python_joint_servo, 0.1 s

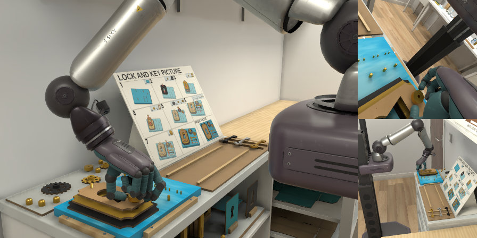R joints 3 64 36 91 147 -76 21, 408 120 46, 0 0 -100, -90 -44 0, 19, tips 17 23 107, 17 70 108, 7 44 68, -10 41 60, -22 40 55. Torso joints 791. Base. Camera 7 582 346, 53 -82 -22, -84 -55 0
arm.servo_j([0.055, 1.113, 0.633, 1.596, 2.571, -1.329, 0.373])
arm.gripper.move(0.019)
arm.move_thumb(0.017, 0.023, 0.107)
arm.move_index(0.017, 0.070, 0.108)
arm.move_middle(0.007, 0.044, 0.068)
arm.move_ring(-0.010, 0.041, 0.060)
arm.move_little(-0.022, 0.040, 0.055)
torso.move(0.791)
base.move(0.000, 0.000, 0.000)

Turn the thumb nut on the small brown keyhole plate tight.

arm.servo_j([0.044, 1.110, 0.634, 1.604, 2.544, -1.336, 0.344])
arm.move_index(0.017, 0.071, 0.107)
arm.move_middle(0.007, 0.044, 0.074)
arm.move_ring(-0.010, 0.040, 0.064)
arm.move_little(-0.021, 0.039, 0.058)
